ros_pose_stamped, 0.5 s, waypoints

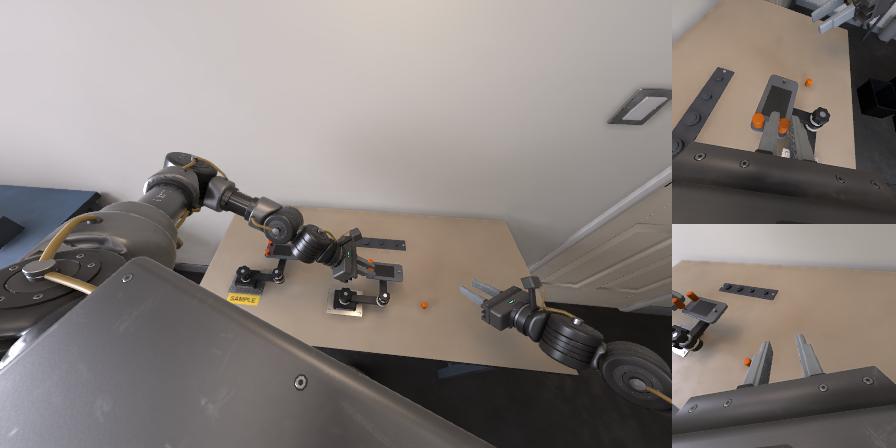R 498 -198 112, 53 62 -57, 77 -64 1, 34. L 430 70 111, 31 -71 -63, -91 -41 1, 15. Head 25 52. Camera 118 32 701, 56 26 -78, 43 -90 0
right_pose: {position: {x: 0.4979, y: -0.1978, z: 0.1116}, orientation: {x: -0.803, y: -0.377, z: -0.420, w: 0.191}}
right_gripper: {position: 0.0335}
left_pose: {position: {x: 0.4299, y: 0.0704, z: 0.1114}, orientation: {x: 0.760, y: -0.489, z: 0.358, w: 0.234}}
left_gripper: {position: 0.0147}
head: {pan: 0.440, tilt: 0.900}

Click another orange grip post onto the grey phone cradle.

right_pose: {position: {x: 0.4978, y: -0.1979, z: 0.1119}, orientation: {x: -0.803, y: -0.377, z: -0.420, w: 0.191}}
left_pose: {position: {x: 0.4300, y: 0.0702, z: 0.0991}, orientation: {x: 0.760, y: -0.489, z: 0.358, w: 0.234}}
left_gripper: {position: 0.0075}
